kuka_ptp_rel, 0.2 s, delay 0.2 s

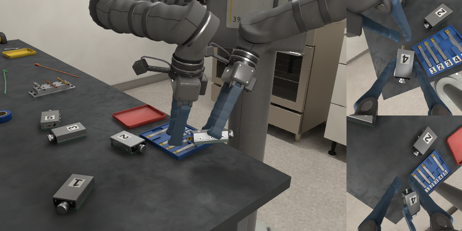R joints 84 22 -87 83 -140 127 80, 555 -122 84, -11 -18 -98, -90 -40 17, 22. L joints 102 19 -115 119 -145 67 26, 499 -46 81, 47 -29 -84, -86 -37 -35, 49. Camera 1195 77 437, -87 -28 -41, -30 95 -1

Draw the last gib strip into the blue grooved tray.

R: PTP_REL {A1 -0.55, A2 -0.66, A3 0.23, A4 0.77, A5 -0.10, A6 -0.07, A7 1.24}
L: GRIP(39.3)
